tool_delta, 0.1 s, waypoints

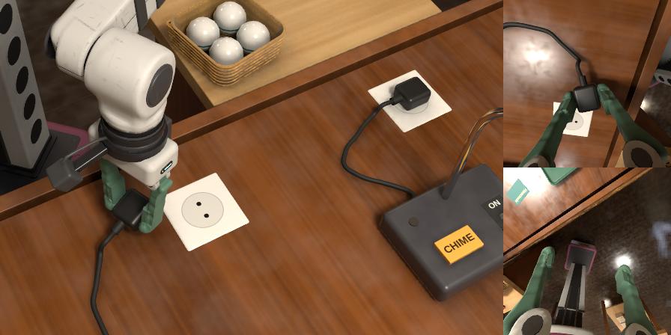R -597 486 407, 0 100 0, -97 0 24, 100. L -92 754 477, -6 100 -7, -81 -1 58, 35. Camera 793, 5 81 58, 100 -6 0

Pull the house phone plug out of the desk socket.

R499501499 L500500499500500501529
